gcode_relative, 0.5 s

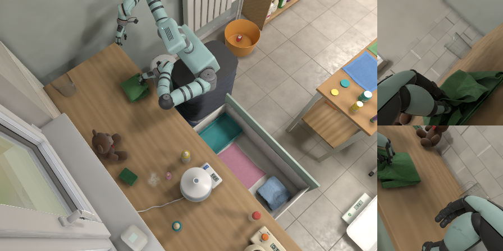R 416 -313 409, 0 0 -100, 92 40 0, 36, tips 13 15 104, 17 64 105, 3 64 106. L 458 -53 288, 55 -11 -83, -81 16 -56, 0, tips 14 -35 106, 19 -48 106, 3 -45 106. Base. Camera 732 912 1883, -20 -32 -93, -82 57 -1

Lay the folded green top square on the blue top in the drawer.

T1 G91 G1 X0.0 Y0.0 Z0.0 A0.0 B0.0 C0.0 S36.0
T2 G91 G1 X-7.7 Y0.4 Z3.8 A1.1 B4.8 C-1.9 S27.6
T2 M100 (thumb) -0.1 14.3 -0.4
T2 M100 (index) 0.0 -9.5 -0.4
T2 M100 (middle) -0.2 -9.3 -0.7
